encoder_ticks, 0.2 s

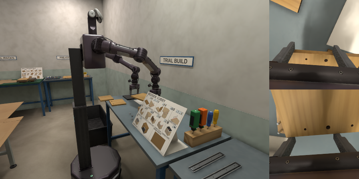R joints 77 33 -111 64 -60 0 19, 549 -269 128, 0 -4 -100, 97 25 -1, 90. L joints 70 11 -104 69 -69 -13 73, 471 37 124, -1 4 -100, 97 24 0, 90. Torso joints 926. Base. Camera -156 -1305 556, 41 88 -24, 90 -43 0
2920,2421,781,2773,1361,2044,2268,90,2847,2169,870,2836,1259,1900,2880,90,926,0,0,2048

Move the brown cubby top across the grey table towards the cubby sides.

2923,2390,779,2730,1364,2085,2219,90,2843,2163,888,2839,1267,1893,2917,90,926,0,0,2048
